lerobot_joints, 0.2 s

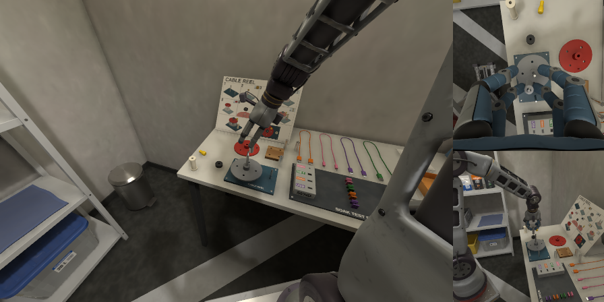R joints 7 8 121 26 45 11, 769 19 190, 20 29 -94, 82 -58 -1, 31, tips 18 -23 146, 18 23 146, -18 13 148, -18 -12 148. Torso joints 331. Base. Head -10 39. Camera 321 175 514, 77 -14 -63, -17 -98 0
{"j1.pos": 7.3, "j2.pos": 7.6, "j3.pos": 120.5, "j4.pos": 25.8, "j5.pos": 45.3, "j6.pos": 10.8, "grip.pos": 24, "thumb_x.pos": 18.4, "thumb_y.pos": -23.5, "thumb_z.pos": 146.3, "index_x.pos": 18.4, "index_y.pos": 23.0, "index_z.pos": 146.4, "middle_x.pos": -18.4, "middle_y.pos": 13.4, "middle_z.pos": 148.1, "ring_x.pos": -18.4, "ring_y.pos": -12.5, "ring_z.pos": 148.2, "t1.pos": 330.7, "forward.pos": 0.0, "left.pos": 0.0, "turn_left.pos": 0.0, "pan.pos": -10.0, "tilt.pos": 38.8}

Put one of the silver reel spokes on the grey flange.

{"j1.pos": 10.3, "j2.pos": 9.5, "j3.pos": 121.5, "j4.pos": 27.0, "j5.pos": 44.1, "j6.pos": 4.8, "grip.pos": 24, "thumb_x.pos": 18.4, "thumb_y.pos": -23.6, "thumb_z.pos": 146.3, "index_x.pos": 18.4, "index_y.pos": 22.7, "index_z.pos": 145.9, "middle_x.pos": -18.4, "middle_y.pos": -12.3, "middle_z.pos": 136.2, "ring_x.pos": -18.4, "ring_y.pos": 11.2, "ring_z.pos": 136.5, "t1.pos": 330.7, "forward.pos": -0.2, "left.pos": -0.1, "turn_left.pos": 0.0, "pan.pos": -10.0, "tilt.pos": 38.8}
